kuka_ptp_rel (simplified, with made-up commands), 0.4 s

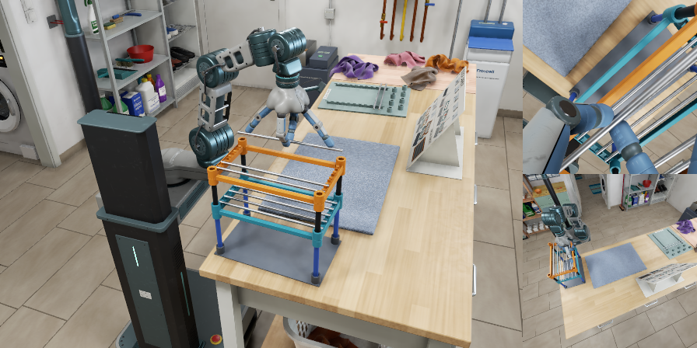R joints 85 27 6 67 0 107 71, -53 -470 1204, 0 0 -100, -100 7 0, 2, tips 0 -8 157, 117 0 144, 0 13 156, -117 0 143. Torso joints 580. Base. Camera -1102 -807 1812, 78 31 -55, 35 -94 -4

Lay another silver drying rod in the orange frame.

PTP_REL {A1 6.17, A2 1.05, A3 4.01, A4 -3.83, A5 -0.11, A6 -0.19, A7 -6.52}
GRIP(0.0)
SET_base({forward 0.2, left 0.0, turn_left -0.04})
